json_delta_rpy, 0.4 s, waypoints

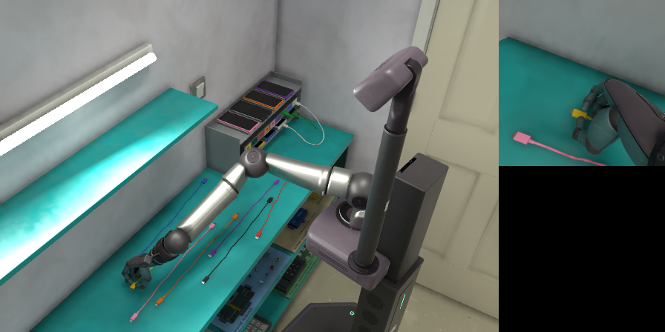R 494 590 828, -10 41 -91, 97 23 0, 2, tips 18 34 106, 19 58 108, 6 44 65, -10 42 58, -21 41 53. Base. Camera -438 1069 2165, 52 -57 -64, -73 -68 1

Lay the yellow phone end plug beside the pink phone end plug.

{"arm": {"position": {"x": -7.6, "y": 21.6, "z": -31.4}, "rotation": {"roll": 1.0, "pitch": 0.0, "yaw": 0.5}, "grip": 0.00, "thumb": {"thumb_x": 0.0, "thumb_y": 2.6, "thumb_z": -1.2}, "index": {"index_x": 0.7, "index_y": -4.0, "index_z": -2.1}, "middle": {"middle_x": 0.0, "middle_y": 0.1, "middle_z": 0.0}, "ring": {"ring_x": -0.1, "ring_y": 0.2, "ring_z": 0.0}, "little": {"little_x": 0.6, "little_y": -0.9, "little_z": 0.0}}, "base": {"forward": -0.2, "left": 0.2, "turn_left": 0.0}}
